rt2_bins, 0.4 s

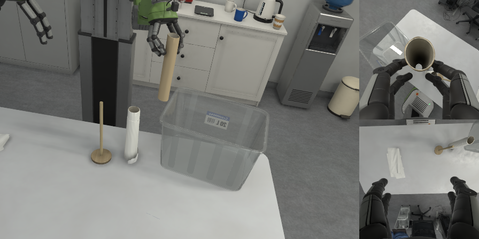R 634 -39 532, 0 0 -100, 0 100 0, 126, tips 18 -74 147, 18 74 147, -18 74 147, -18 -74 147. L 454 350 470, 45 31 -84, 58 -81 1, 33, tips 18 24 146, 18 -25 147, -18 -22 146, -18 22 146. Camera 1392 401 908, -80 3 -60, -8 98 15

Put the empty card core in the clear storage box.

0 128 128 128 128 128 128 0 128 128 128 128 128 128 128 128 128 128 128 128 110 199 125 128 130 155 220 128 127 127 128 128 128 128 129 127 128 127 127
